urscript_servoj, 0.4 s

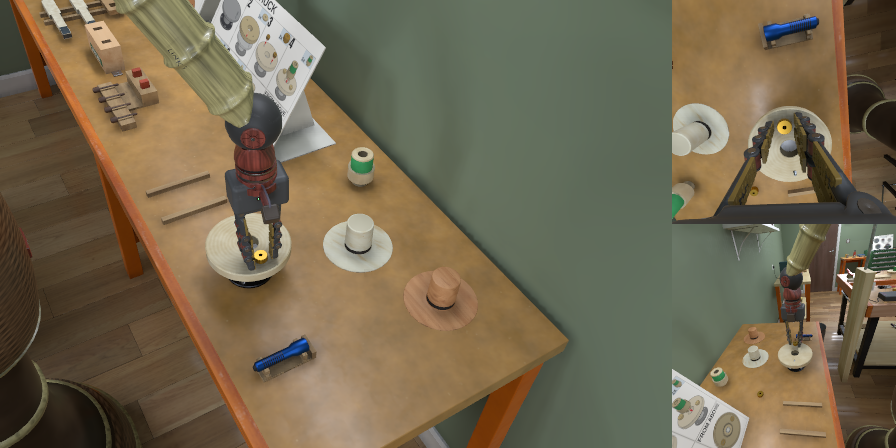R joints 29 29 27 91 0 32 -108, 543 -281 947, 1 0 -100, -98 18 -1, 32. Torso joints 333. Camera 208 -961 1790, 41 57 -71, 84 -54 5
servoj([0.5027, 0.5063, 0.4649, 1.5939, 0.0023, 0.5634, -1.8910])
rq_move(193)
set_torso([0.333])

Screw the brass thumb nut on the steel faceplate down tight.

servoj([0.5021, 0.5046, 0.4712, 1.5859, -0.0036, 0.5690, -2.7741])
rq_move(231)
